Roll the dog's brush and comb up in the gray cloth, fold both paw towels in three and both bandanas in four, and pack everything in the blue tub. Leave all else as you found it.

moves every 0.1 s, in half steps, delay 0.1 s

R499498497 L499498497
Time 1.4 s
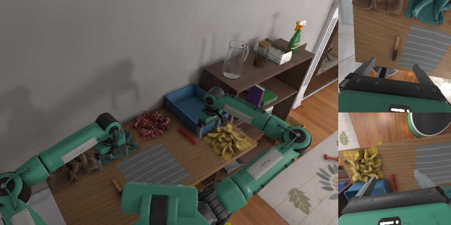C541 R558741490501600500421500438110e626688427 L451734436500600500578499562110e385692371

R499492497 L499494497
R500480496e498486504 L500482496e503486504
R502466496e499468502 L500466496e501468503
R500450496e498458504 L500450496e504456502
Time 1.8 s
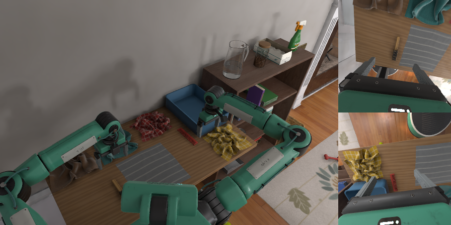C541 R558738490501600499421500438110e626687427 L451732436500600500578500562110e385691371

R500448496e498460504 L499448497e504456502
R499450497e498462504 L501452498e504458502
R501456498e498464504 L501458498e503462504
R499460497e500464504 L499460497e501464503
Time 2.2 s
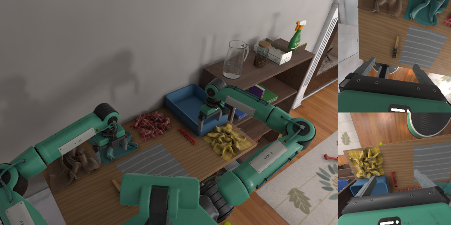C541 R558728490501600500421500438110e626678427 L451722436500600500578500562110e385682371

R499458497e500462504 L499458497e501460503
R500454496e498458504 L500456496e501458503
R500454496e498460504 L500456496e501458503
R500464496e500462504 L500464496e501462503
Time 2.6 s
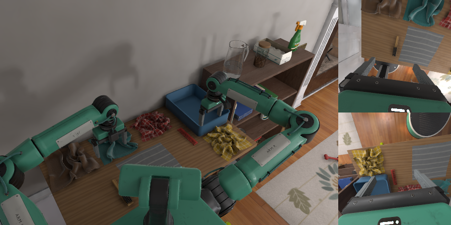C541 R558719490501600499421500438110e626669427 L451713436500600500578500562110e385673371

R499480497e500474504 L499480497e501476503
hold
L499498497
hold
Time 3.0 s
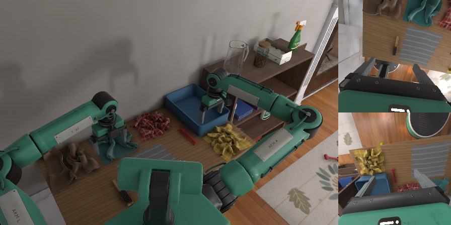C541 R558716490501600499421500438110e626663427 L451710436500600500578500562110e385667371

hold
hold
B500497500
B499490500
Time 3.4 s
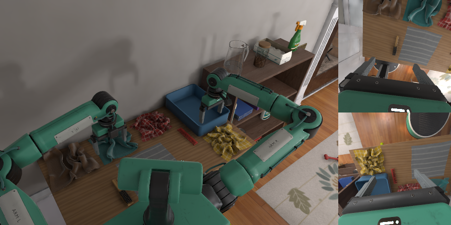C541 R558716490501600499421500438110e626663427 L451709436500600500578500562110e385667371

B497480500
B495470500
B494461500
B493454500
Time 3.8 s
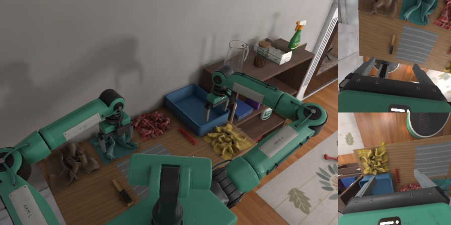C541 R566716495501600500421501438110e633663431 L459709441501600500578499562110e392667375

B492447500
B491442500
B491438501
B490436500
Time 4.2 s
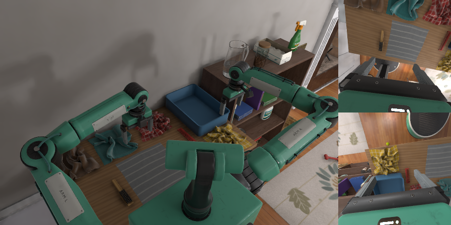C541 R586716507501600499421500438110e652663442 L479709452500600500578500562110e411667386

B490436500
R500496496 B491438500
B492441500
B492445500
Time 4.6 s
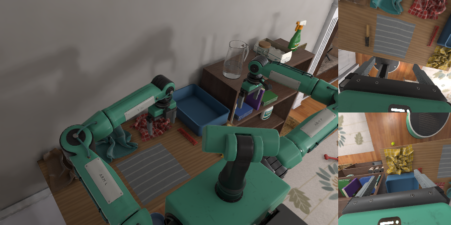C541 R607716519501600499421500438110e675663455 L500709464500600500578500562110e434667399

B493452500
B494459500
B495468500
B496478500
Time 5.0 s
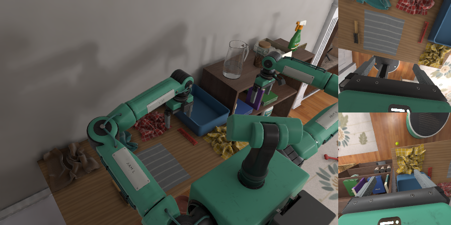C541 R627716530501600499421500438110e693663466 L520709476500600500578500562110e452667409

B498489500
hold
hold
hold
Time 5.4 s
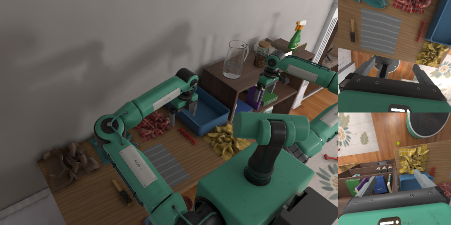C541 R630716532501600499421500438110e699663469 L523709477500600500578500562110e457667412

hold
hold
hold
L501500494500498496500
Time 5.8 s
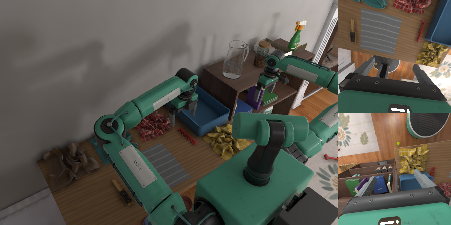C541 R631716532501600499421500438110e699663469 L524709478500600500578500562110e458667413

L506500492500494491500e496504498
L515502492498490486500e496502498
L524502492498486479500e493506496
L532502490496480473500e487508491
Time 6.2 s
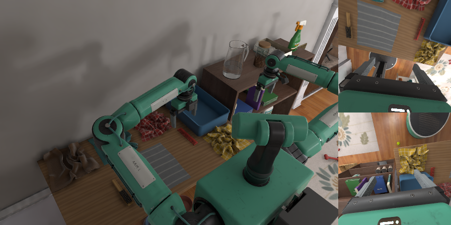C541 R630716532501600499421500438110e699663469 L526710477508600500574494566110e457668412

L539498486494474468500e482508486
L546492485491470461500e482508486
L550486485487464455500e479512485
L553478489484458449500e474514480
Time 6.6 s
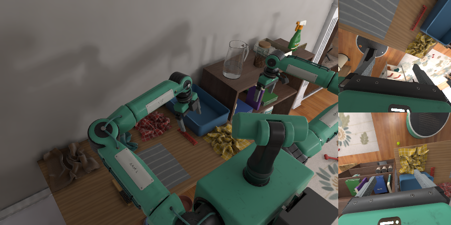C541 R630716532501600499421500438110e699663469 L535709475533594499557481580110e453669409

L554468492477452443500e474516480
L550456494470448440500e472518476
L544442502463442436500e471518474
L535432511456438432500e468520470
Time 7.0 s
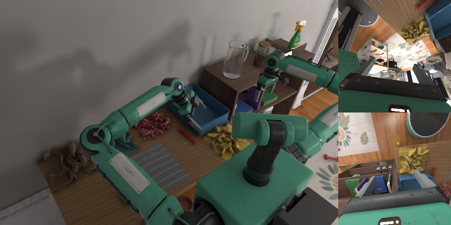C541 R630716532501600499421500438110e699663469 L546702475568573503516482597110e448671404

L520424522449434429500e467520467
L502420535442432425500e466522465
L480420548435430421500e466528465
L454428559427430420500e467526463
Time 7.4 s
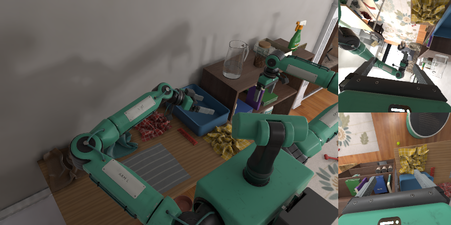C541 R630716532501600499421500438110e699663469 L548686481591534522469524592110e441674397

L429440567421430417500e467524458
L404458572419428413500e468526457
L385482571417428412500
L365510566417430412500
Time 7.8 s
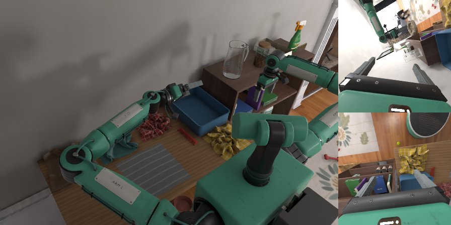C541 R630716532501600499421500438110e699663469 L532676496580501560469586540110e435678388

L351540554418430411500
L346568538418428411500
L346596515417428412500
L353616489420428416500
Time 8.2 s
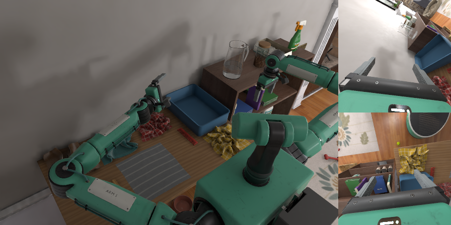C541 R630716532501600499421500438110e699663469 L504684505546503589521597486110e429683378

R500498496 L364632464424426420500
L381640439426426426500e483522455
L398642418427428431500e487514460
L417636399430430439500e489508461
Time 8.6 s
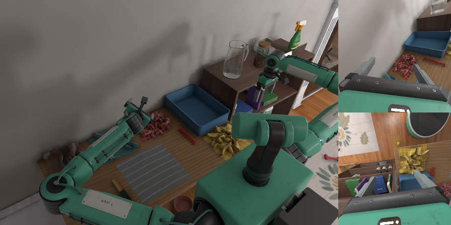C541 R630716532501600499421500438110e699663469 L473714496505544590587543474110e425688367

L437628382433432447500
L451614372435436455500
L466598370439440462500
L478582372442444468500
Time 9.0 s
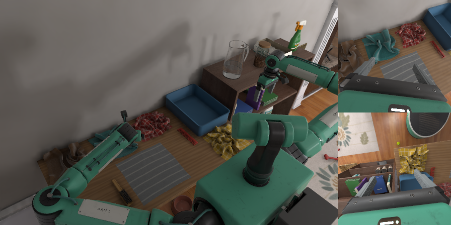C541 R630716532501600499421500438110e699663469 L461740472492580559599501511110e422690358

L490566376446452474500
L497550384452458480500
L500536394456464484500
L502526409463470488500
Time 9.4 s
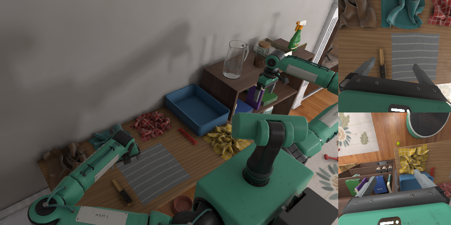C541 R630716532501600499421500438110e699663469 L460754446495597524589494546110e421692351

L504518426469476491500
L502512443477482493500
L500506460484488496500
L502502474490494497500
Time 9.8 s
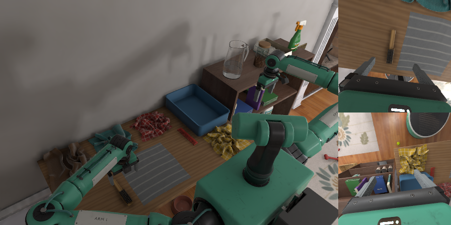C541 R630716532501600499421500438110e699663469 L461757432499600503580498561110e421693347

hold
L500498496
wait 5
L500498496
hold
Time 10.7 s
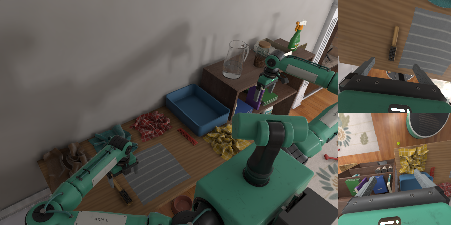C541 R630716532501600499421500438110e699663469 L461757430500600500579500562110e421693346

hold
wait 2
R499502497499502502500
R498510499498504504500e503518508
R497522501497506505500e505532512
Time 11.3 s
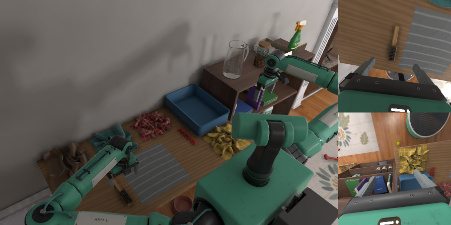C541 R630716532500600499421500439110e699663469 L461757430500600500579500562110e421693346

R495534502496506507500e505544516
R489544503493508510500e505556521
R480550503492510512500e501568528
R469558504492512512500e496576534
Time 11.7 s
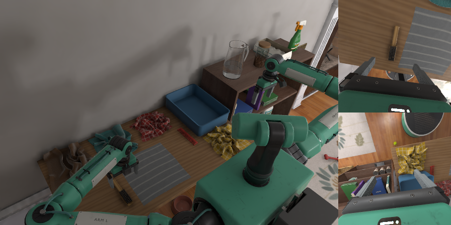C541 R629723533495600496418493443110e700672472 L461757430500600500579500562110e421693346

R456566502489510512500e488584541
R441568501489508512500e481586546
R426568500488508510500e468588553
R407566497488506510500e455588562 L499498497
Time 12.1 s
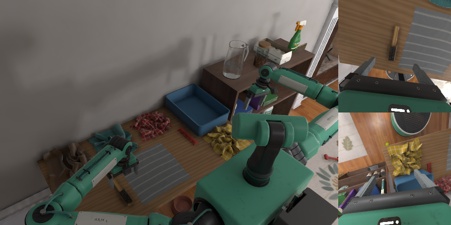C541 R620737534486598489415482450110e698688479 L461757430500600500579500562110e421693346

R393562494489502508500e441580566
R381550491491498504500e429568569
R372540486495496502500e419552571
R368532482496494498500e407540571
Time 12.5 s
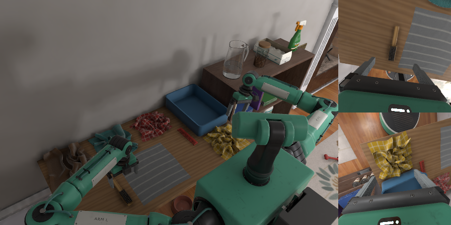C541 R602749533480596481415474454110e686704492 L461757430500600500579500562110e421693346

R368522477499492497500e400528568
R371514474503492495500e396512563
R377506473508492493500e394496558
R386496473511492492500e395480552
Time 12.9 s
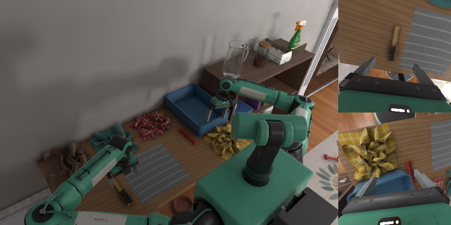C541 R571757529484596478417475450110e665710506 L461757430500600500579500562110e421693346

R397492472512492490500e397474544
R409488476514492489500e403468536
R423486479516492490500e409462528
R437484483515494492500e425462520
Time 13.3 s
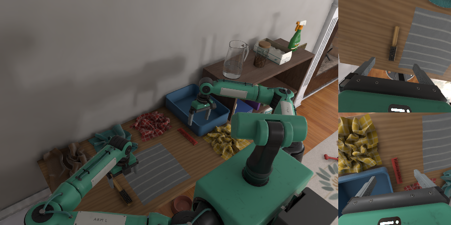C541 R548756523492599486419486443110e644704515 L461757430500600500579500562110e421693346

R449484485514496494500e435466514
R461488489513496493500e445470510
R471488492512498495500e454474506
R480492494508498497500e471484503
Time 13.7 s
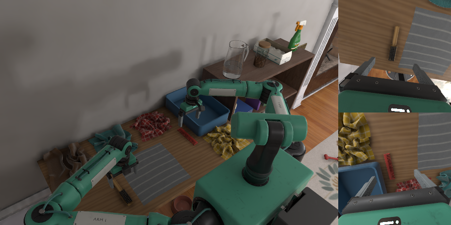C541 R537753521499600496421497439110e630697518 L461757430500600500579500562110e421693346

R490494497e481490502
hold
hold
hold
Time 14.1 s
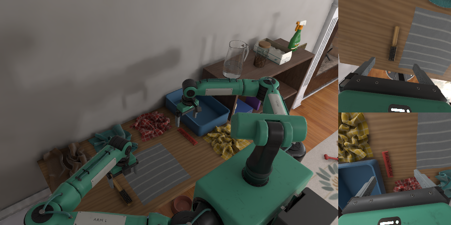C541 R534752520500600500421500438110e626694518 L461757430500600500579499562110e421693346

hold
hold
R504496497
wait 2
R502498496
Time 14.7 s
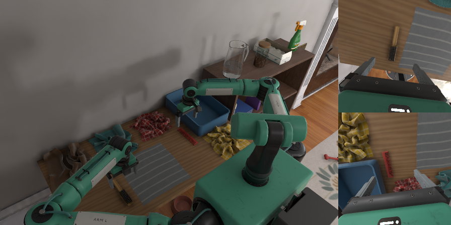C541 R534752520500600500421500438110e627694518 L461757430500600500579499562110e421693346

hold
R501502498 L500502500499500502492
R499510502 L497512501
R498520504 L495526502500500500480
R498532508501502498500 L490542502
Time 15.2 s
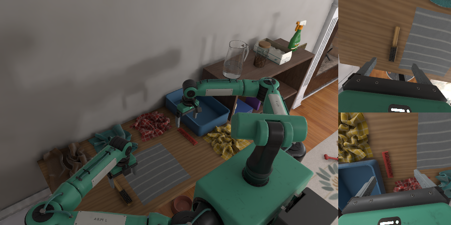C541 R534754520500600500421500438110e627694518 L460759430500600500579500562091e421693347

R497542510 L488554501500500500483
R496548507 L490556502
R497548505 L493554501500500500493
R499550502 L497550501
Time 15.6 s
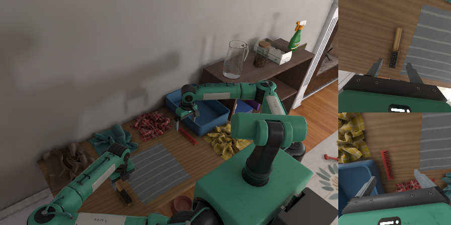C541 R533763522501600500421501439110e625698518 L458771431500600500579500562062e421698347

R500552500 L500548500
R501554498e491518500 L501546498e503514513
R501556498 L499544497e503512513
R501556498 L501542498e503520508
